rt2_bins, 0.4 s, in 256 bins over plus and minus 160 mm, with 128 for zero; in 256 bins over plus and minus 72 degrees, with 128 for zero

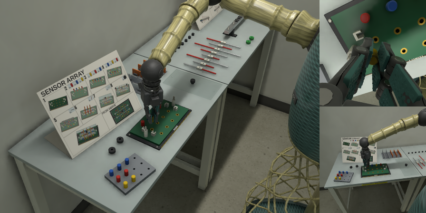R 733 -24 99, 0 1 -100, -88 -47 -1, 11. Camera 549 1049 1058, 11 -76 -64, -99 -15 1

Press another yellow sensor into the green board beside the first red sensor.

0 129 124 116 129 128 125 255
